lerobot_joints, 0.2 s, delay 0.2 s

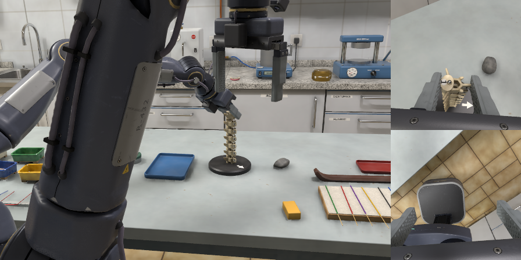R joints -28 16 -10 72 -16 98 17, 443 -184 365, 0 0 -100, 0 -100 0, 110. L joints 0 60 24 50 118 -37 29, 802 122 186, 73 -7 -68, -11 -99 -1, 39. Torso joints 525. Camera -86 -553 506, 69 65 -32, 68 -74 -3
{"right_j1.pos": -27.7, "right_j2.pos": 16.3, "right_j3.pos": -10.0, "right_j4.pos": 72.0, "right_j5.pos": -16.4, "right_j6.pos": 97.9, "right_j7.pos": 16.5, "right_grip.pos": 100, "left_j1.pos": 0.0, "left_j2.pos": 59.8, "left_j3.pos": 24.3, "left_j4.pos": 49.6, "left_j5.pos": 117.8, "left_j6.pos": -37.3, "left_j7.pos": 28.8, "left_grip.pos": 35, "t1.pos": 525.3}

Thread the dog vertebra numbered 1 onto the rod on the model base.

{"right_j1.pos": -27.7, "right_j2.pos": 16.3, "right_j3.pos": -10.0, "right_j4.pos": 72.1, "right_j5.pos": -16.4, "right_j6.pos": 97.9, "right_j7.pos": 16.5, "right_grip.pos": 100, "left_j1.pos": 0.1, "left_j2.pos": 60.1, "left_j3.pos": 24.3, "left_j4.pos": 49.6, "left_j5.pos": 117.8, "left_j6.pos": -37.2, "left_j7.pos": 28.8, "left_grip.pos": 48, "t1.pos": 525.3}
